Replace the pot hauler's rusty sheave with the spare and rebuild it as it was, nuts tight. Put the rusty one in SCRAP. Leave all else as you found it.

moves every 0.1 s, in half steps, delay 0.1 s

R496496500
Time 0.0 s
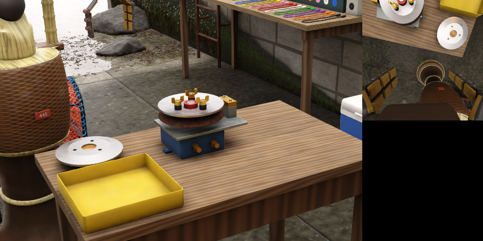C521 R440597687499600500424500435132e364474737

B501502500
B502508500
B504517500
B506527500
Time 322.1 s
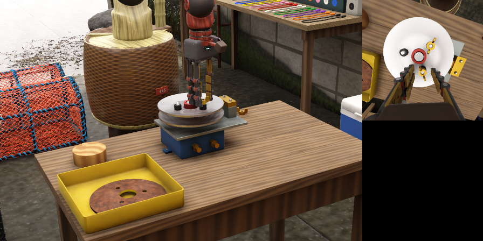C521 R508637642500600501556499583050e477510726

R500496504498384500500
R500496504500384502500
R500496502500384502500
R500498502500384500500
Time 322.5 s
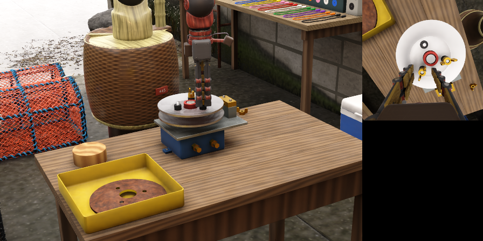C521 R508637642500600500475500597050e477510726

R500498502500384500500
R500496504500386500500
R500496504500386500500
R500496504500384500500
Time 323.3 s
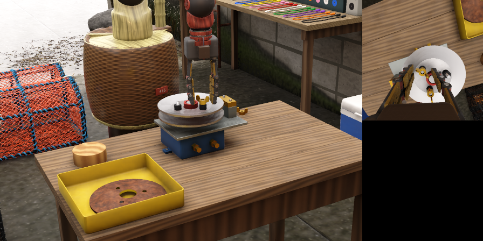C521 R508637642500600500407500464050e477510726

R500496502500384500500
R500496502500384502500
R500496502498386502500
R500496504498386500500
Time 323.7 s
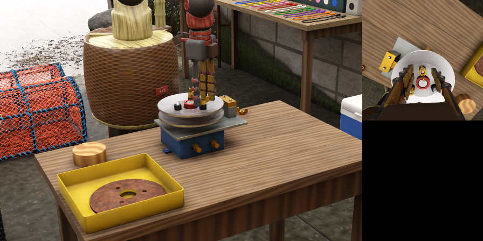C521 R508637642500600500465500406050e477510726

R500496504500384500500
R500496502500384500500
R500496502500384500500
R500498504500384500500
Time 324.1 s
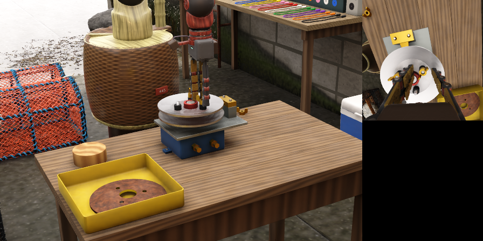C521 R508637642500600500546500411050e477510726

R500496504498384502500
R500496504498384502460
R500496504500386500460
R500496502500394500460
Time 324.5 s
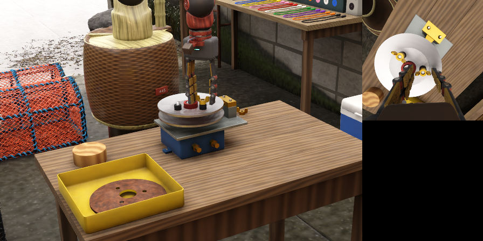C521 R508637642500600500597500476050e477510726

R500496502500432500500
R500496502500472500460
R500496504500496500460
R500496504500500500465
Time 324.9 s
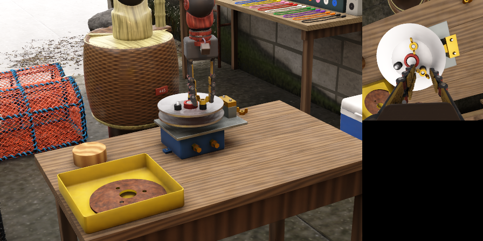C521 R508637642500600501599500517032e477510726

Re507496489
R504496500
hold
hold
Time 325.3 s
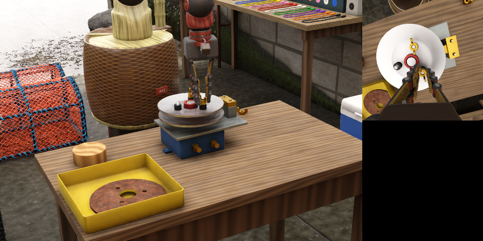C521 R508637642500600501599500517019e477510725

R500496500498548500500
R500496500498594500500
R500496500500616500500
R498496500500616500500
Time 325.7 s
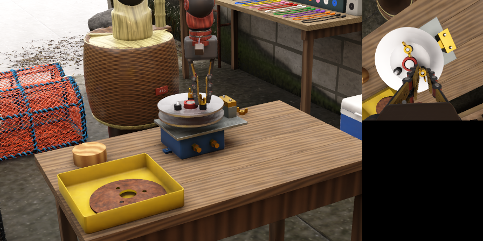C521 R509637642500600500597500475019e477510726

R498496500500616500500
R496496502500616500500
R496496502500618500500
R496496502500618500500
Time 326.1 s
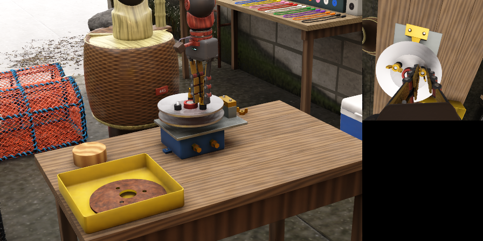C521 R509637642500600500546500411019e477510726

R496496504500616500500
R496496504500616500500
R496496504500616500500
R495496506500618500500
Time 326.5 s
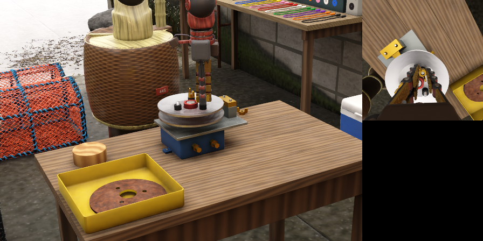C521 R509637642500600500465500406019e477510726

R495496506500618498500
R495496507500616498500
R495496507500616500500
R497496508502616500500
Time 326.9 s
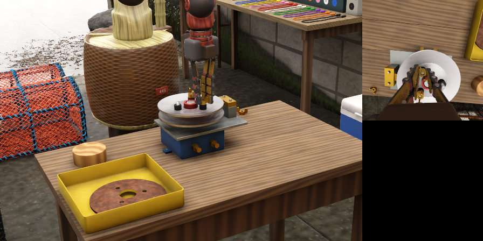C521 R509637641500600499407500463019e477509726

R497496508502618498500
R497496508502618498500
R499496508502616498500
R499496508502616498500
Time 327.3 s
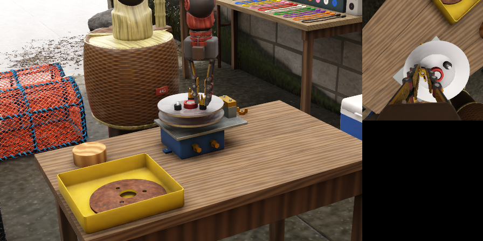C521 R508637641500600500411500545019e477510726

R501496508500616498500
R501496506500618498500
R501496506500618498500
R501496506500616498500
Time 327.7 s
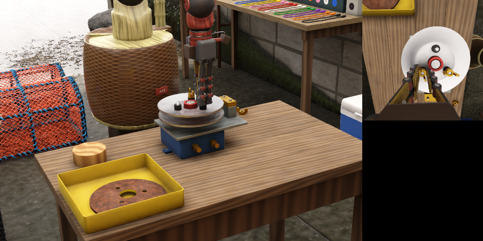C521 R508637642499600500474500597019e477510726

R502496504500616498500
R502496504500616498531
R502496504500616498500
R502496502500608498500
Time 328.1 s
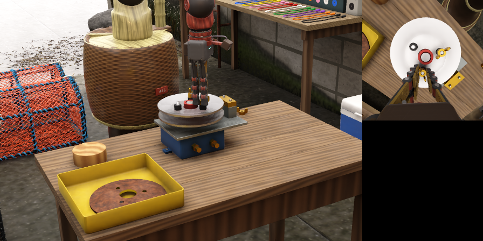C521 R508637642500600501554500584019e477510726

R502496502500570498500
R500496504500520500500
R500496504498460500500
R500496504498416500500
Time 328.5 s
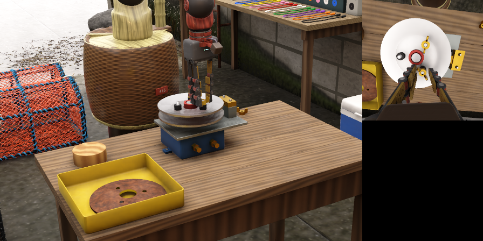C521 R508637642500600501581500559042e477510726

R500496504500396500500
R500496502500392502500
R500498502500392500500
R500498504500392500500
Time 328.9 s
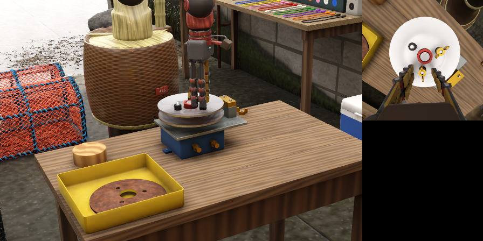C521 R508637642500600500519500598050e477510726

R500496504500392500500
R500494502498392500500
R500496502498392500500
R500498502500392502500
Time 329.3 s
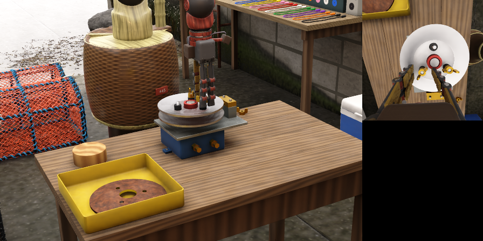C521 R508637642500600500444500583050e477510726

R500498502500392502500
R500496502500392500460
R500494504500392500460
R500494504500398500460
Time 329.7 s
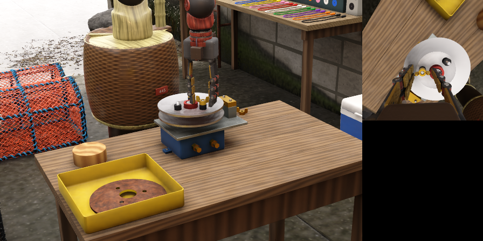C521 R508637642500600500402500519050e477510726

R500496504500436500500
R500498502500476500460
R500498502498496500460
Re506502487
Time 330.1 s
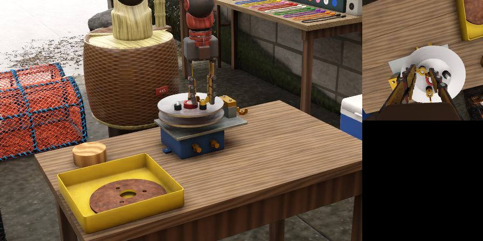C521 R508637642500600500402500480036e477510726

hold
hold
hold
hold
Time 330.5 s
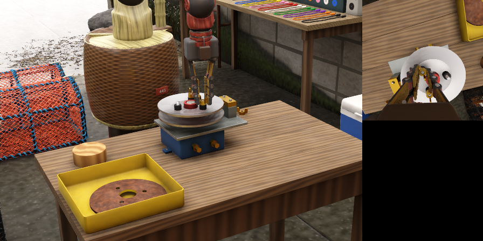C521 R508637642500600500402500480019e477509726

R500496504500514500500
R500496504500528500500
R500496504500538500500
R500496504500542500500
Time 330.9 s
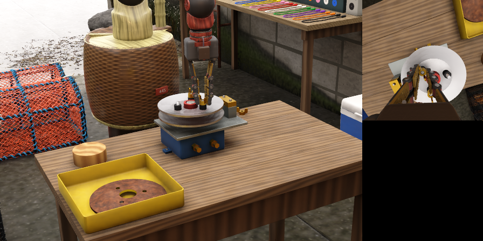C521 R508637642500600500400500491018e477509726

R500494504500544500500
R498494504500544498500
R498496504500540498500
R498496502500536498500
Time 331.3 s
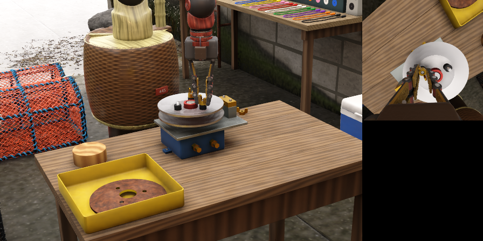C521 R509637642500600500402500519020e477509726

R498496502500524498500
hold
hold
R496496502500508500524
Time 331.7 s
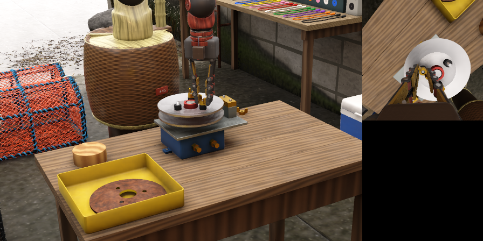C521 R509637642500600500404500529022e477509726

hold
hold
hold
hold
